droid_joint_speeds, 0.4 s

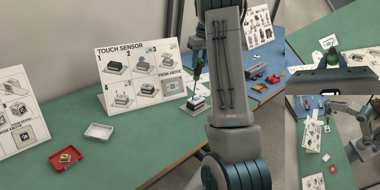R joints 39 30 -26 84 15 69 144, 365 -459 232, 2 0 -100, 52 85 1, 31. Torso joints 460. Base. Camera 29 373 636, 50 -67 -54, -79 -61 2

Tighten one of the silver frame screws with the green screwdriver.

[0.33, -0.03, 0.48, -0.05, -0.25, 0.04, -1.93, 0.77, -0.002, 0.000, 0.000, 0.000]
